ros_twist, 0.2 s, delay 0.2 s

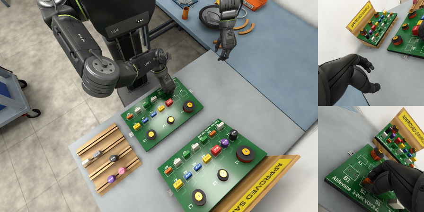R 370 71 16, 0 0 -100, 99 14 0, 4, tips 13 29 104, 19 45 105, 7 45 104, -9 36 47, -18 35 43. L 381 327 152, 0 -1 -100, -97 25 0, 39, tips 12 -14 105, 20 -65 106, 5 -65 105, -8 -33 56, -18 -32 50. Base. Camera 658 -136 702, -32 15 -94, 48 88 -2

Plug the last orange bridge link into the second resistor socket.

right_twist: {linear: {x: 0.001, y: 0.000, z: 0.012}, angular: {x: 0.00, y: 0.00, z: 0.00}}
right_gripper: {position: 0.005}
right_thumb: {thumb_x: -0.008, thumb_y: -0.074, thumb_z: 0.025}
right_index: {index_x: 0.004, index_y: 0.036, index_z: 0.013}
right_middle: {middle_x: 0.007, middle_y: 0.035, middle_z: 0.015}
right_ring: {ring_x: 0.000, ring_y: 0.000, ring_z: 0.000}
right_little: {little_x: 0.000, little_y: 0.000, little_z: 0.000}
left_twist: {linear: {x: 0.000, y: 0.000, z: 0.000}, angular: {x: 0.00, y: 0.00, z: 0.00}}
left_gripper: {position: 0.039}
left_thumb: {thumb_x: 0.000, thumb_y: 0.000, thumb_z: 0.000}
left_index: {index_x: 0.000, index_y: 0.000, index_z: 0.000}
left_middle: {middle_x: 0.000, middle_y: 0.000, middle_z: 0.000}
left_ring: {ring_x: 0.000, ring_y: 0.000, ring_z: 0.000}
left_little: {little_x: 0.000, little_y: 0.000, little_z: 0.000}
cmd_vel: {linear: {x: 0.000, y: 0.000}, angular: {z: 0.00}}
